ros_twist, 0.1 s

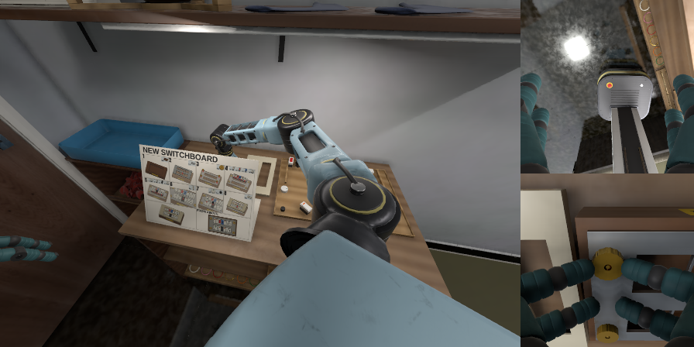R 540 -444 42, 3 -8 -100, 91 41 0, 19, tips 18 -17 109, 19 18 110, -19 14 108, -19 -14 108. L 523 142 271, 0 0 -100, 0 -100 0, 112, tips 19 66 131, 19 -66 131, -19 -66 131, -19 66 131. Base. Head -54 46. Camera 101 -66 626, 40 -57 -72, -81 -58 0

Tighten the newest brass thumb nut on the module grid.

right_twist: {linear: {x: 0.000, y: 0.000, z: 0.000}, angular: {x: 0.00, y: 0.00, z: 0.00}}
right_gripper: {position: 0.004}
right_thumb: {thumb_x: 0.000, thumb_y: 0.000, thumb_z: 0.000}
right_index: {index_x: 0.000, index_y: 0.000, index_z: 0.000}
right_middle: {middle_x: 0.000, middle_y: 0.000, middle_z: 0.000}
right_ring: {ring_x: 0.000, ring_y: 0.000, ring_z: 0.000}
left_twist: {linear: {x: 0.000, y: 0.000, z: 0.000}, angular: {x: 0.00, y: 0.00, z: 0.00}}
left_gripper: {position: 0.112}
left_thumb: {thumb_x: 0.000, thumb_y: 0.000, thumb_z: 0.000}
left_index: {index_x: 0.000, index_y: 0.000, index_z: 0.000}
left_middle: {middle_x: 0.000, middle_y: 0.000, middle_z: 0.000}
left_ring: {ring_x: 0.000, ring_y: 0.000, ring_z: 0.000}
cmd_vel: {linear: {x: 0.000, y: 0.000}, angular: {z: 0.00}}
head: {pan: 0.00, tilt: 0.00}
